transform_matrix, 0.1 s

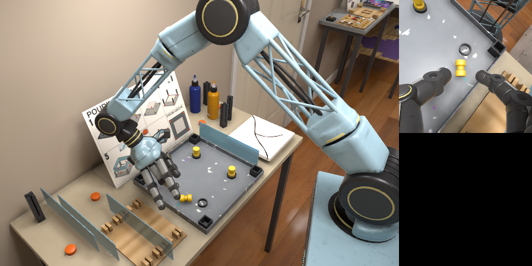R 594 -58 108, -64 -8 -77, -34 92 19, 38, tips 0 -35 176, 30 123 159, 0 26 177, -30 121 160. Base. Camera 251 622 897, 27 -73 -62, -94 -35 0
matrix: -0.693 -0.338 -0.636 0.594 -0.379 0.922 -0.077 -0.058 0.613 0.188 -0.767 0.108; gripper: 0.038; thumb: 0.000 -0.035 0.176; index: 0.030 0.123 0.159; middle: 0.000 0.026 0.177; ring: -0.030 0.121 0.160
base: 0.000 0.000 0.000

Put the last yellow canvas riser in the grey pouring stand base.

matrix: -0.694 -0.338 -0.636 0.594 -0.379 0.922 -0.077 -0.058 0.613 0.188 -0.768 0.106; gripper: 0.037; thumb: 0.000 -0.032 0.176; index: 0.030 0.124 0.156; middle: 0.000 0.029 0.179; ring: -0.030 0.125 0.157
